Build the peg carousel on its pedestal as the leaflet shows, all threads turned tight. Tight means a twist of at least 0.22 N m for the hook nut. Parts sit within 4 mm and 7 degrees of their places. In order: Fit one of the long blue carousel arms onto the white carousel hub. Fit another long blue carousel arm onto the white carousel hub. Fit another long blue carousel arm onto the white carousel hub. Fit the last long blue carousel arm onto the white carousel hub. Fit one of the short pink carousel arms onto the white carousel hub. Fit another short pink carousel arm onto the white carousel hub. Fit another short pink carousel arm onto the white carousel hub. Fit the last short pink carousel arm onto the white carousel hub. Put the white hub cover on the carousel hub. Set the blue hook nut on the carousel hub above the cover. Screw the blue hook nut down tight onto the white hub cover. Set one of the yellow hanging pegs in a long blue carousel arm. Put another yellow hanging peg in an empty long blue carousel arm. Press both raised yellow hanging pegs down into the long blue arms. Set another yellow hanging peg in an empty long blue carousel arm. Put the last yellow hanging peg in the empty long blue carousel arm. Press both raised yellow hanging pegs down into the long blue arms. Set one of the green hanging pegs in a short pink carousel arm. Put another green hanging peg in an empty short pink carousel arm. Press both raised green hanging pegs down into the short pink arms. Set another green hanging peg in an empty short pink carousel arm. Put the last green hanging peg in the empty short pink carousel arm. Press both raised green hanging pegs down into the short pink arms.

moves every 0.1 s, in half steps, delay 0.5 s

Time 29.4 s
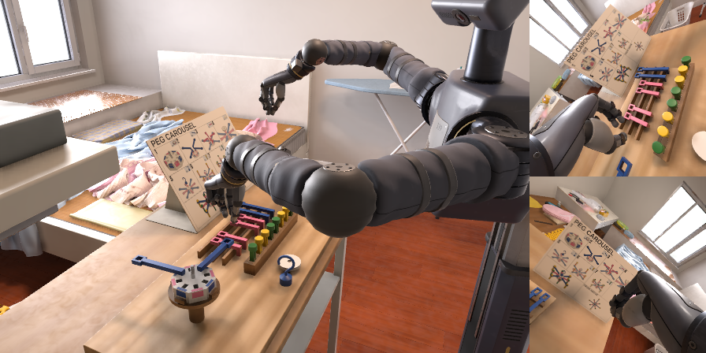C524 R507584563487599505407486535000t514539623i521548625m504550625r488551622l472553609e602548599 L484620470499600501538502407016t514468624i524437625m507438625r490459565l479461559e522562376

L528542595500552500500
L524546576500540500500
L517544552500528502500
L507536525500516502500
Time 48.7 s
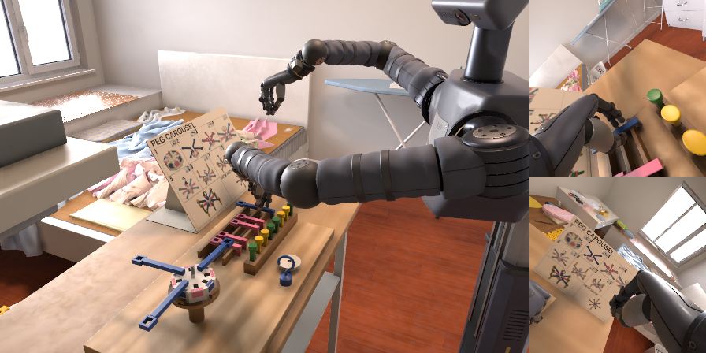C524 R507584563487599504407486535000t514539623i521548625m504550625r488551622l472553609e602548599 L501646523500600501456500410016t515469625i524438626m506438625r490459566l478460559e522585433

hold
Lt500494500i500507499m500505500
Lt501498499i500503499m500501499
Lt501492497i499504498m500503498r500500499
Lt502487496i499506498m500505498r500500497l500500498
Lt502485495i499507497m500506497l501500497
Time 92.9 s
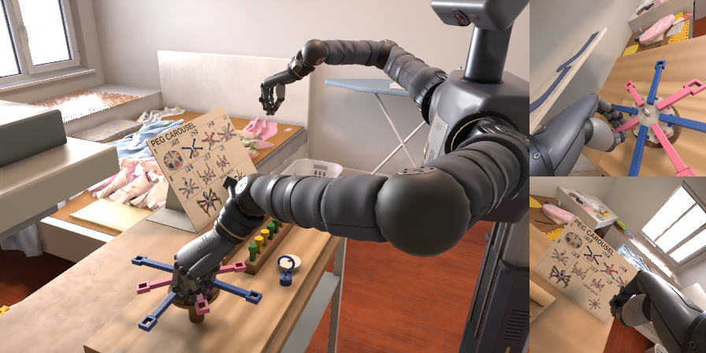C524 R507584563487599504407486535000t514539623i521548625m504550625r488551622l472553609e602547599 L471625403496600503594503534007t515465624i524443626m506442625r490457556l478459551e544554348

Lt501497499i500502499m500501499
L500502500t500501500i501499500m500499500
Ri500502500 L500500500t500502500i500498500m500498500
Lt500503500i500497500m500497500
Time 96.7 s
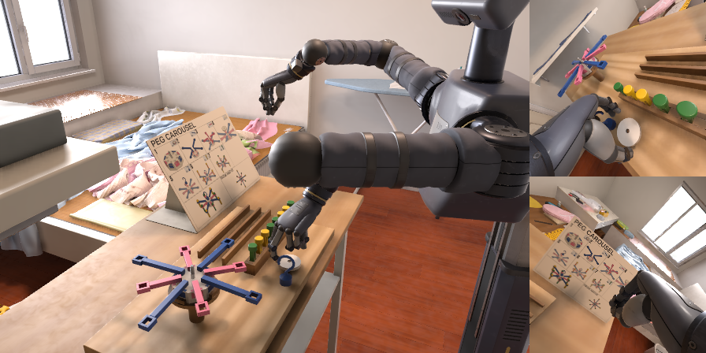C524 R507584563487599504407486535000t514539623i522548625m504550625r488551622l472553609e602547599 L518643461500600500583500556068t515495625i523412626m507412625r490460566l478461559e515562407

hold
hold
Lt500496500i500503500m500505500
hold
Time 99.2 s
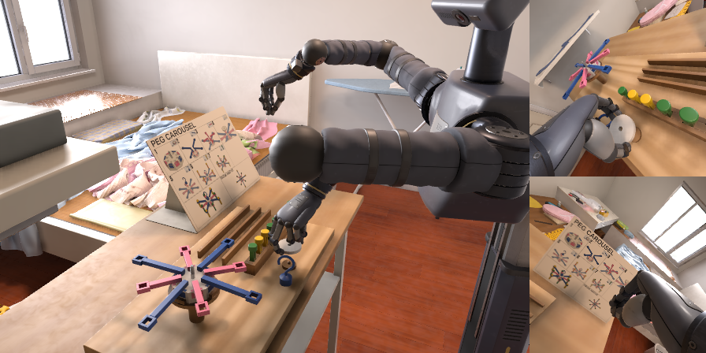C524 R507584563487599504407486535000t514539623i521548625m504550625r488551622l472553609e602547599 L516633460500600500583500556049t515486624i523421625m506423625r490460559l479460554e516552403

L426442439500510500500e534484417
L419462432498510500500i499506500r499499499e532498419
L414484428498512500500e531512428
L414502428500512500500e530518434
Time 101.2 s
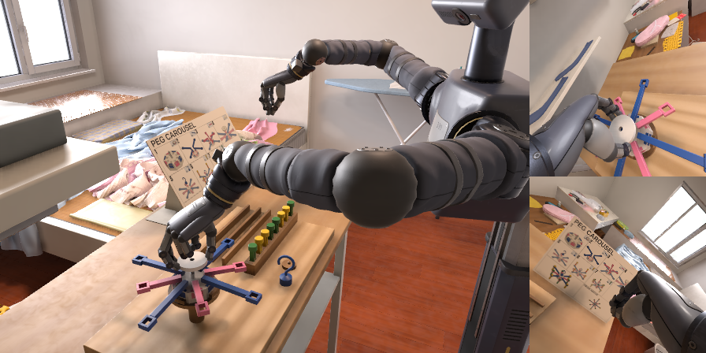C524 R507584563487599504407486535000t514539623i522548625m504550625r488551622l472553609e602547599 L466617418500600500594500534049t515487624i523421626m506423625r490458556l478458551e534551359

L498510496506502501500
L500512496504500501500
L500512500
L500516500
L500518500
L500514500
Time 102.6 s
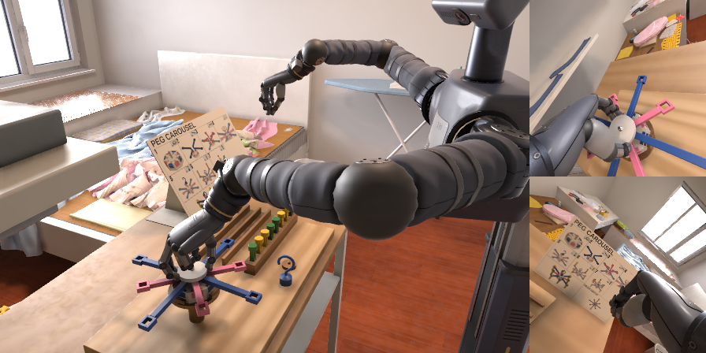C524 R507584563487599504407486535000t514539623i521548625m504550625r488551622l472553609e602547599 L466623417499600503594500533049t515487624i523421626m506423625r490458556l478458551e534554358

Lt500502500i500498500m500498500r500501500
Lt500503500i500496500m500497500
Lt500504500i500495500m500496500
Lm500492500r500500503l500501504
Lt500501500m500492500r500501504l500501503
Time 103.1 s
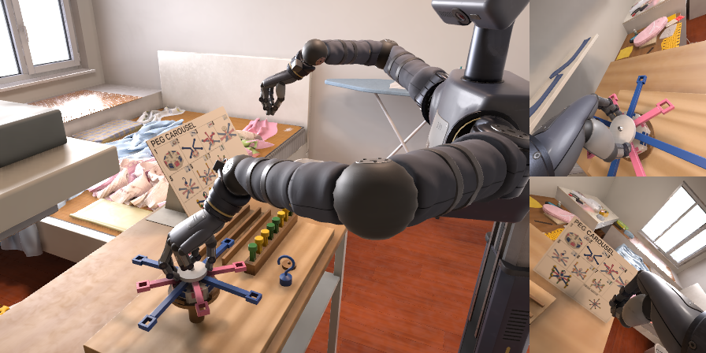C524 R507584563487599504407486535000t514539623i521548625m504550625r488551622l472553609e602547599 L466623417499600503594500533051t515488625i523421626m506423625r490457556l478458551e534554358

L500498500m500493500r500501507l501502505
L500484500l500500503
L502468502m500501500r500500504l500499503
L517460510500498498500r500500502l500500502
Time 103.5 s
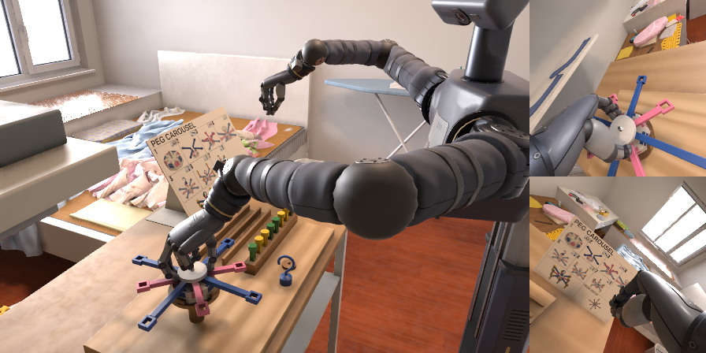C524 R507584563487599504407486535000t514539623i521548625m504550625r488551622l472553609e602547599 L466623417499600503594500533059t515491625i523416626m506419625r490458556l478458551e534554358

L537460520500494498500m500503500r500500502
L563474536500490500500e496478513
L585492550498488500500l501500501
L594504555498486498500
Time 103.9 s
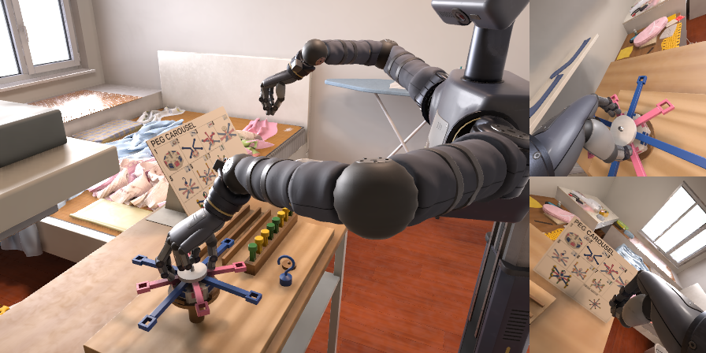C524 R507584563487599504407486535000t514539623i521548625m504550625r488551622l472553609e602547599 L466620417499600503594500533063t515492625i523415626m506412625r490459564l478460557e534553358

L594510555498486498500l500500501
L594518555498486498500l500501501e467496555
L592524555498486498500e462498567
L589532553498486498500e461508573
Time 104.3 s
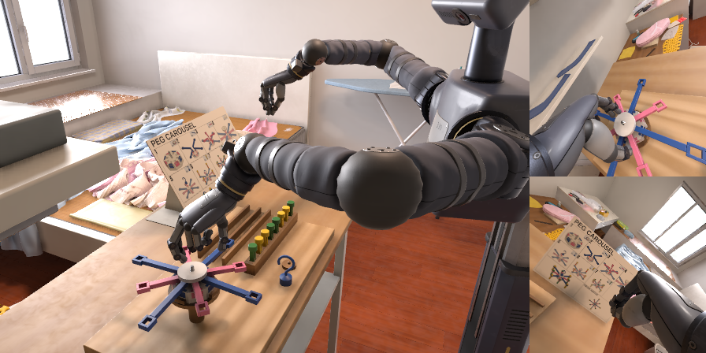C524 R507584563487599504407486535000t514539623i521548625m504550625r488551622l472553609e602547599 L479614425499600503592500539062t515492625i523415626m506414625r490459566l478460558e534549360

L585540550498488498500e463518575
L565546538498490498500
L543546525500494498500
L520538512
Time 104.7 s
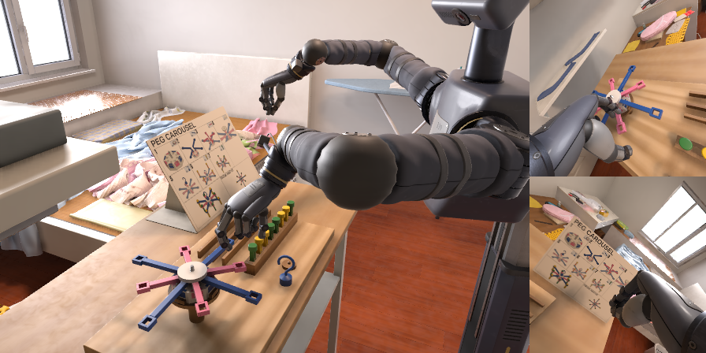C524 R507584563487599505407486535000t514539623i521548625m504550625r488551622l472553609e602547599 L499617437499600501587501549062t515492625i523415626m506415625r490459566l478461559e526548371

L506526501
L502512498
hold
L500500500
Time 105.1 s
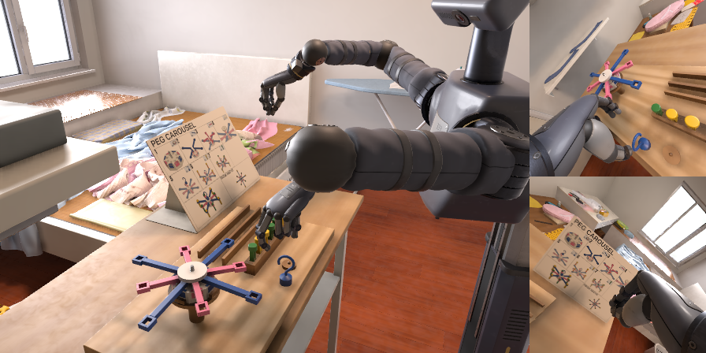C524 R507584563487599504407486535000t514539623i521548625m504550625r488551622l472553609e602547599 L514627446499600500583501555062t515492625i523415626m506415625r490459566l478461559e520554386

hold
hold
L500500500
hold
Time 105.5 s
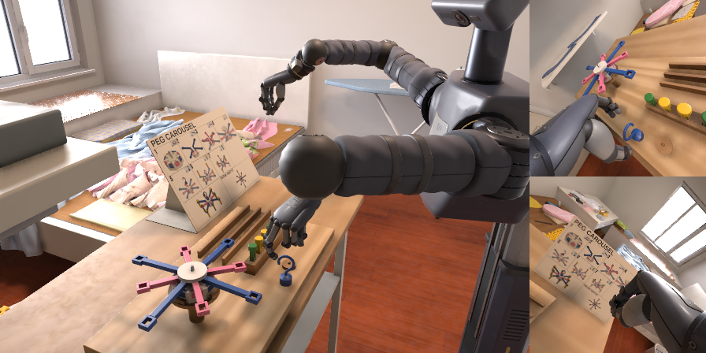C524 R507584563487599504407486535000t514539623i521548625m504550625r488551622l472553609e602547599 L515630446500600500583500555062t515492625i523415626m506415625r490459566l478461559e519556387

hold
Lt500501500i500499500
Lt500505501i500494501m500497501r500500503l501500501
Lt500512501i499487501m499490501r499499525l501502514
Lt500517499i498483499m498483500r497473551l499490538
Lt500514497i498488498m498483499r497445550l494460546
Li499493498r499444528l490438528
Lr500461505l495450505
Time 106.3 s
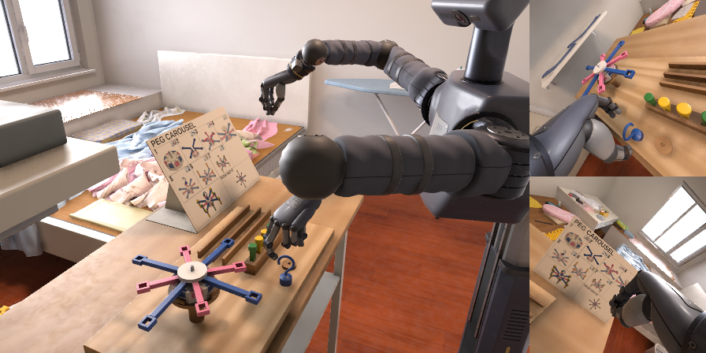C524 R507584563487599504407486535000t514539623i521548625m504550625r488551622l472553609e602547599 L515630446500600500583500555065t515493625i523413626m506414626r490460567l479461560e519556387

Lr500481498l499475494
Ll501491496
Lr500496499l500495498
Ri500502500 Ll500496498
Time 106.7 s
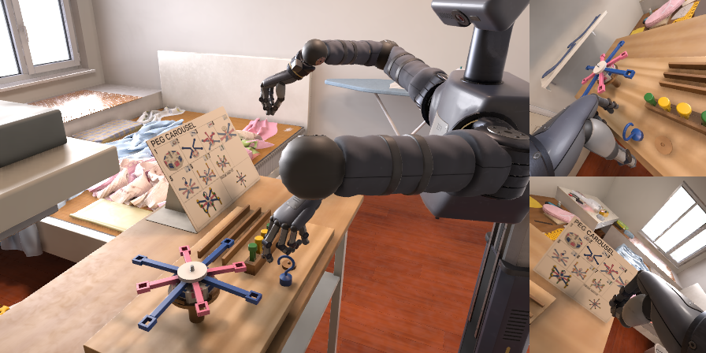C524 R507584563487599504407486535000t514539623i521548625m504550625r488551622l472553609e602547599 L515630446500600500583500555096t515510624i521396625m504396626r487422622l475437607e519556387

hold
hold
hold
hold
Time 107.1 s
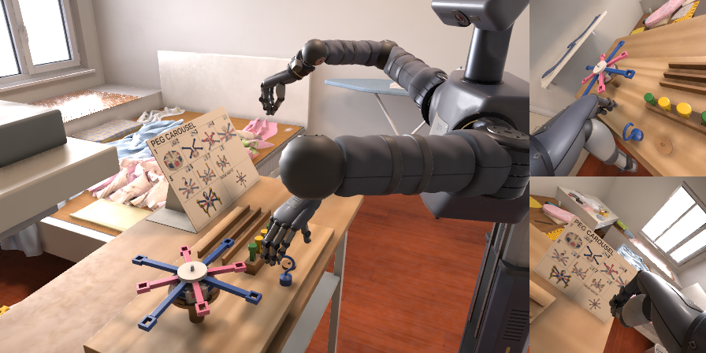C524 R507584563487599504407486535000t514539623i521548625m504550625r488551622l472553609e602547599 L515630446500600500583500555096t515512623i522394624m504394625r487394622l472397603e519556387

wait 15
Ri501503500
hold
hold
hold
L500502500t500488502i499505501m500506500r500506500l500504502
L500504500500498500500t500482502i499512501m500512500r500512500l500509505
Ri500502500 L500508500t500484501i500513501m500512500r500511500
L500510500t500488500i500511500m500512500r500511500l500506503
L500514500t500488500i500511500m500512500r500511500l501510503
L500516500t500486500i500511500m500512500r500511500l501511502
L500520500t500494500i500511500m500512500r500511500l500511501
L500522498t500497500i500511500m500511500r500512500l500512500
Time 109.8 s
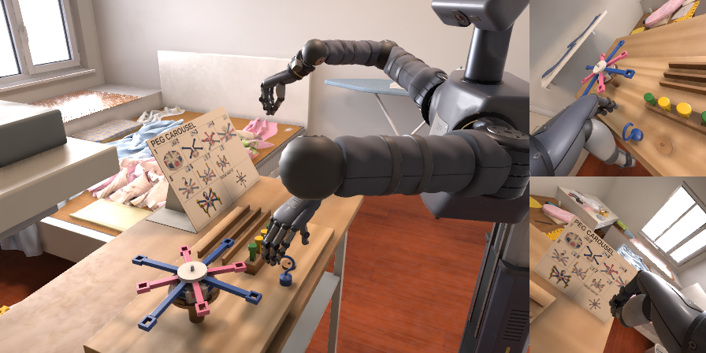C524 R507584563487599504407486535000t514539623i522548625m504550625r488551622l472553609e602547599 L515631446500600500583500556080t515498625i521404626m504403625r487402622l472401605e519557387

L500524498t500498500i500505500m500505500r500505500l500506500
L500526500i500504500m500504500r500505500l500505500e497508508
Re500498500 L502530500t500501500m500501500
L500532500t501496499i500504499m500502499
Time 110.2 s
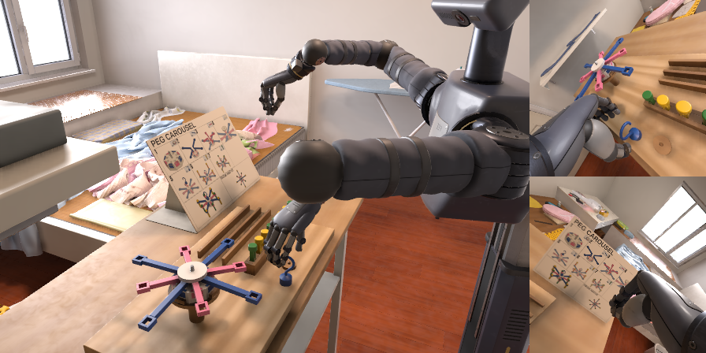C524 R507584563487599504407486535000t514539623i521548625m504550625r488551622l472553609e602547599 L515634446500600500583500556050t515483625i521418626m504418625r488416622l473414609e518559388

L500532500t500499500i500501500m499500500
L500528500t500499500i500499500
L502528500
L500524500
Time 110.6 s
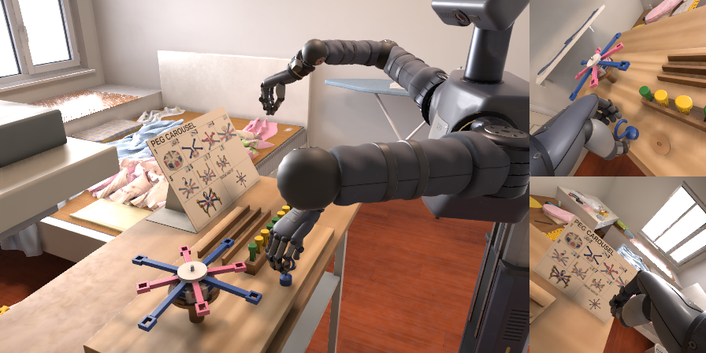C524 R507584563487599504407486535000t514539623i521548625m504550625r488551622l472553609e602547599 L515641446500600500583500556040t515481625i521426626m504426625r488426622l472424609e518562389

L500518500
L500514500e499502506
L500510500
L500504500
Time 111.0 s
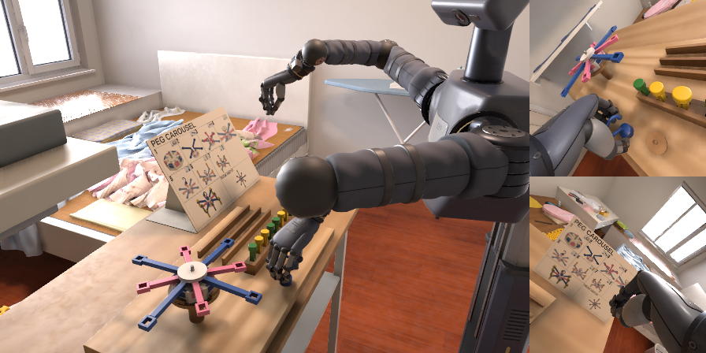C524 R507584563487599504407486535000t514539623i521548625m504550625r488551622l472553609e602547599 L515647446500600500583500556038t515480624i521427625m504426625r488426622l472424609e518567390

hold
hold
Lt500495500i500505500m501505500r500506500l500506500
hold
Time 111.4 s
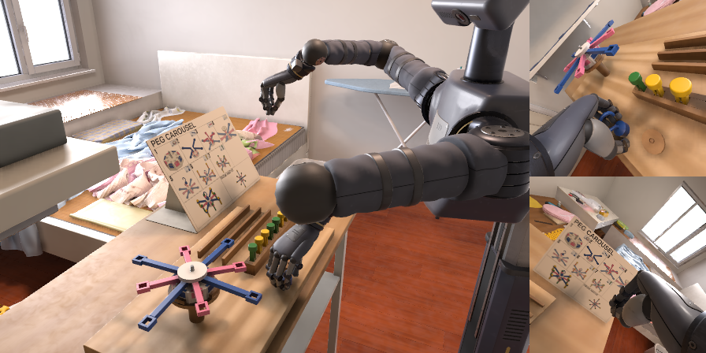C524 R507584563487599504407486535000t514539623i521548625m504550625r488551622l472553609e602547599 L514651446500600500583500556038t515480624i521426625m503426625r488426622l472424609e518568391

Lt500495500i500505500m500505500r500506500l500505500
Lt500496500i500505500m500505500r500506500l500505500
Lt500496500i500505500m500505500r500506500l500505500
Lt500496500i500505500m500505500r500506500l500505500
Lt500501500i500500499m500505500r500506500l500505500
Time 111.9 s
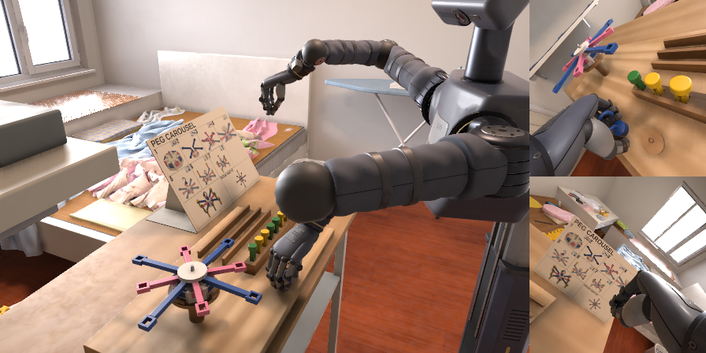C524 R507584563487599504407486535000t514539623i521548625m504550625r488551622l472553609e602547599 L515651446500600500583500556031t515476624i521430625m504430625r488431622l472429609e518569391

Lt500495499i500503499m500501499r500502500
Lt501489497i500505499
Lt501488497
Lt501490498i500505499m500502499
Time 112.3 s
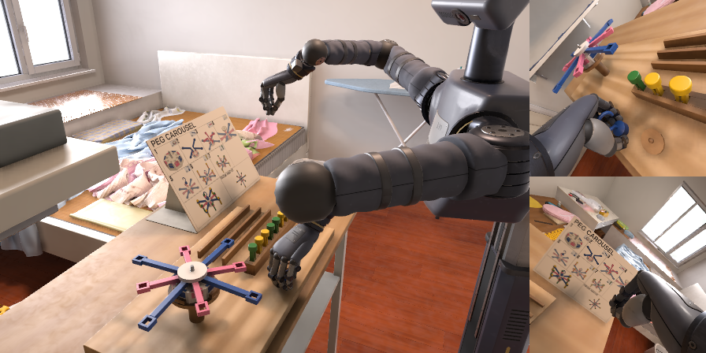C524 R507584563487599504407486535000t514539623i521548625m504550625r488551622l472553609e602547599 L515651446500600500583500556024t515474625i521434626m504435626r488438622l472435609e518569391

Li500507498m500504499r500501500l501501500
hold
hold
L500490500t501490498
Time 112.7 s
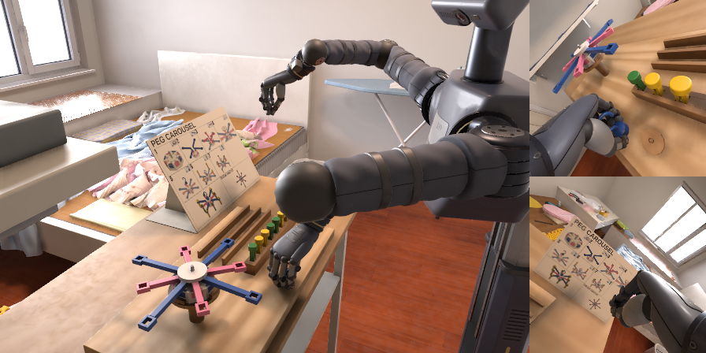C524 R507584563487599504407486535000t514539623i521548625m504550625r488551622l472553609e602547599 L515651446500600500583500556023t515472624i521434626m504434625r488440622l472438609e518569391

L500474500
L498454498500496500500
L491434495500492500500t501489497
L476418487500478500500e506452481
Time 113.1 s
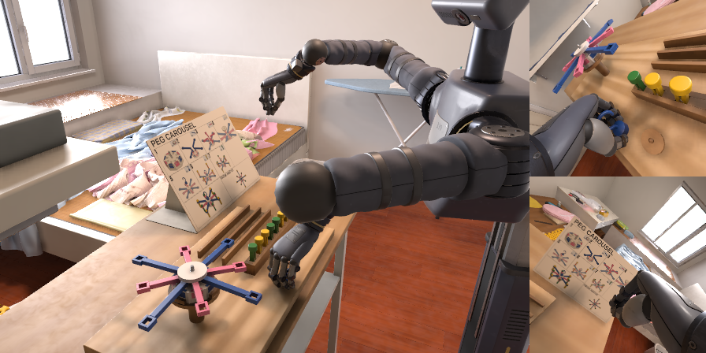C524 R507584563487599504407486535000t514539623i521548625m504550625r488551622l472553609e602547599 L515651446500600500583500556022t515472624i522435625m504435625r488441622l473439609e518569391

L459410475500458500500i499507498e508442483
L441414465500438500500t501488497i499508498m500504498e509436491
L428426459500426498500e510426503
L422440457498420498500e511422511
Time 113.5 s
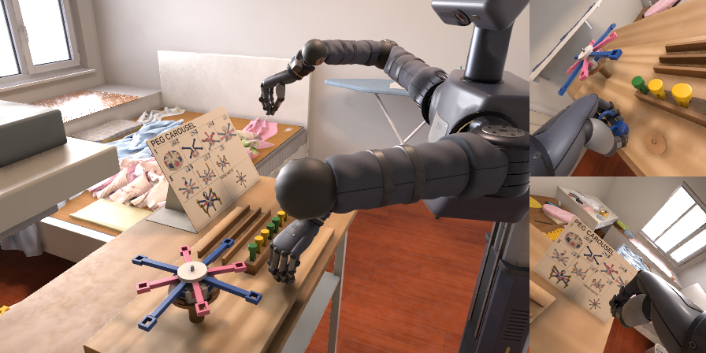C524 R507584563487599504407486535000t514539623i521548625m504550625r488551622l472553609e602547599 L514644446500600500582500558022t515472624i522435625m504435625r488441622l473439609e518564388

L420452456498418500500e508444519
L420462454500416500500e503468522
L420472454500416500500e497494521
L418480454498416502500e491518523
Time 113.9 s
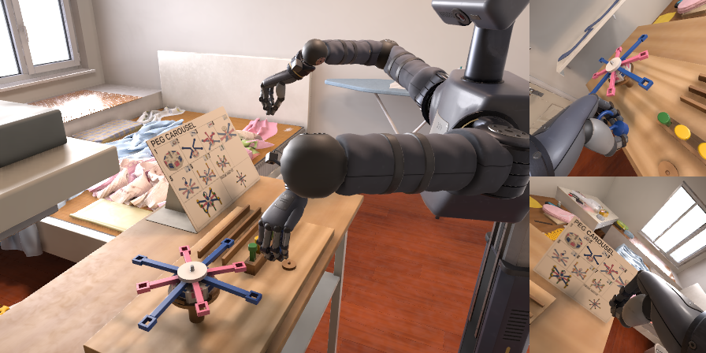C524 R507584563487599504407486535000t514539623i521548625m504550625r488551622l472553609e602547599 L504625440500600500555500583022t515472624i521435625m504435625r488441622l473439609e520549386

L419490452498418502500e487518540
L426498457500426502500e486522546
L439504465500438502500e485536544
L459512477500458502500
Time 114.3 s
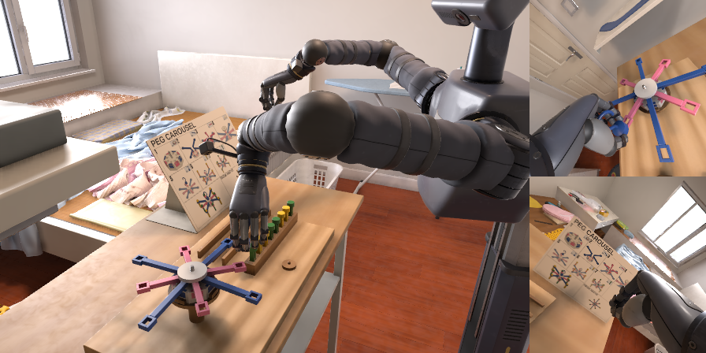C524 R507584563487599504407486535000t514539623i521548625m504550625r488551622l472553609e602547599 L486615429501600500495500600022t515472624i521435625m504435625r488441622l473439609e521541390

L480518488500480502500
L495516495
hold
hold
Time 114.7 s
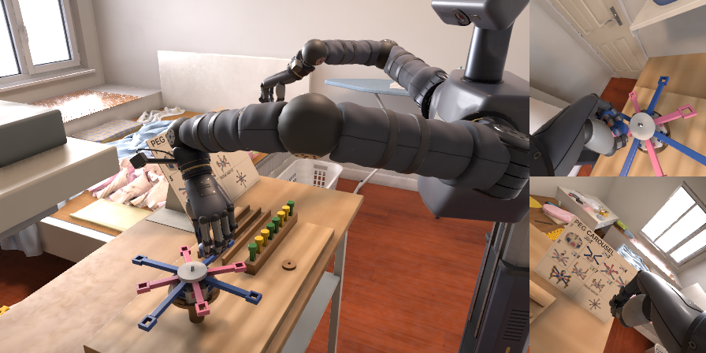C524 R507584563487599504407486535000t514539623i521548625m504550625r488551622l472553609e602547599 L469614419501600500436500577022t515472624i521435625m504435625r488441622l473439609e518548399

hold
hold
L500500500
hold
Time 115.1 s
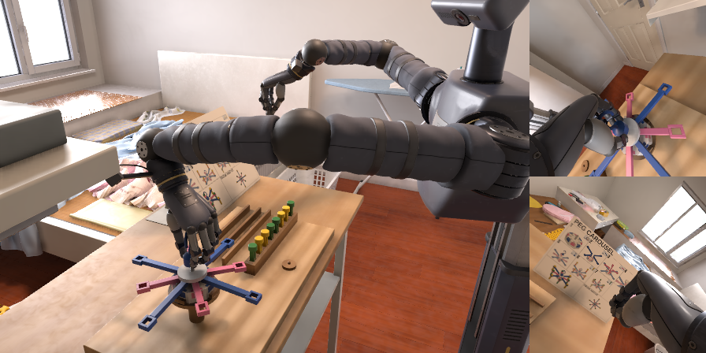C524 R507584563487599504407486535000t514539623i521548625m504550625r488551622l472553609e602547599 L466617417500600500429500571022t515472624i521435625m504435625r488441622l473439609e517551402

hold
L500502502496500500500
L500502504492500499500
Ri500502500 L500504502
L500506500498500500500
L500508500
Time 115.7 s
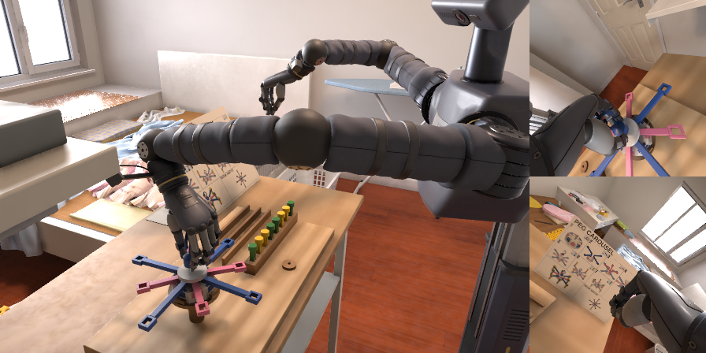C524 R507584563487599504407486535000t514539623i521548625m504550625r488551622l472553609e602547599 L466617417500600500429500571022t515472624i521435625m504435625r488441622l473439609e517551401

L502510500
L500510500
L500508500
hold
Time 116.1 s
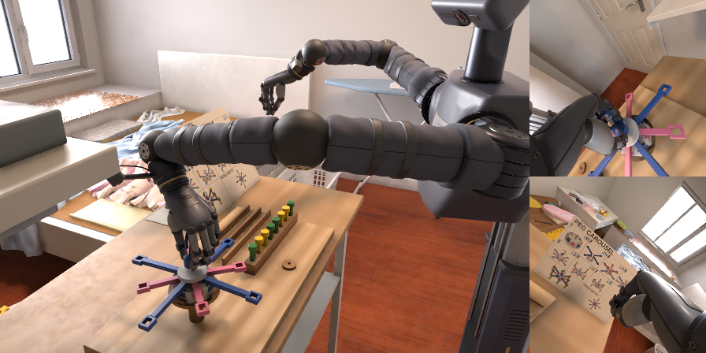C524 R507584563487599504407486535000t514539623i521548625m504550625r488551622l472553609e602547599 L466618418500600496429503571022t515472624i521435625m504435625r488441622l473439609e516552404

L500502500
hold
hold
L500502500500524500500t500488497m501504499
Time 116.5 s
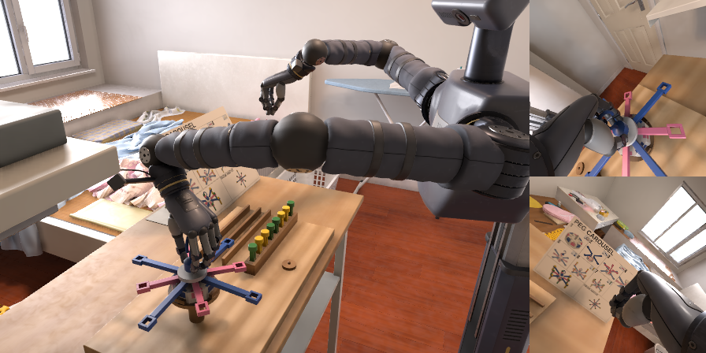C524 R507584563487599504407486535000t514539623i521548625m504550625r488551622l472553609e602547599 L466620418500600496429503571022t515472624i521435625m504435625r488441622l473439609e516554404

L500502500500550500500
L500502500500576500500e510456468
L500502500500596500500
L502502500500604500500
L502502500500606500500e523476423
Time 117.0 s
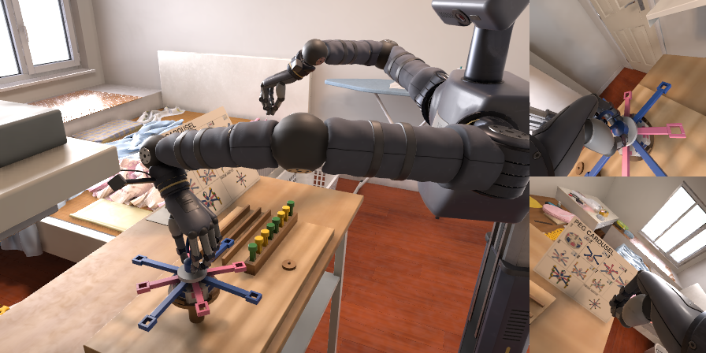C524 R507584563487599504407486535000t514539623i521548625m504550625r488551622l472553609e602547599 L466620418499600496435502576022t515472624i521435625m504435625r488441622l473439609e516553403

L502504500500606500500e525498410
L502502500500606500500
L502502500500606500500e538516401
L502504500500604500500
